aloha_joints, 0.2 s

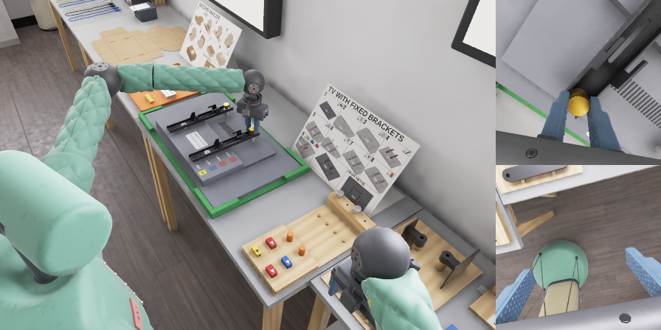R joints 103 68 -79 134 -70 103 -112, 519 -293 289, 0 0 -100, 0 -100 0, 110. L joints 101 63 -105 93 94 -84 -125, 805 509 91, 0 0 -100, -46 89 0, 23. Torso joints 574. Camera 161 -462 1019, 39 61 -69, 84 -54 0
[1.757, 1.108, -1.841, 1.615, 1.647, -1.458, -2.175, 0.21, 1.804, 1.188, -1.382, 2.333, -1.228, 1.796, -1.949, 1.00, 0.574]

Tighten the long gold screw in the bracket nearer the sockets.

[1.746, 1.110, -1.823, 1.617, 1.642, -1.467, -2.663, 0.13, 1.806, 1.187, -1.381, 2.332, -1.225, 1.798, -1.949, 1.00, 0.573]
